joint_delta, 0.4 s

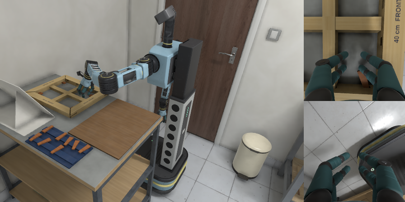R joints 22 32 -118 57 -162 20 130, 150 -281 373, 0 0 -100, -83 56 0, 20, tips 19 -18 131, 19 18 131, -19 18 131, -19 -18 131. L joints 83 87 -90 123 -107 71 -50, 443 362 873, 31 4 -95, 1 -100 -4, 27, tips 19 21 131, 19 -22 131, -19 -27 131, -19 18 130. Torso joints 633. Base. Camera -518 1255 1634, 39 -75 -53, -86 -50 8

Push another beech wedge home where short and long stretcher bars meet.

R500500500500500500500501t500500500i500500500m500500500r500500500 L498503502531491509528499i500501500m500500500r500500500 B500500500
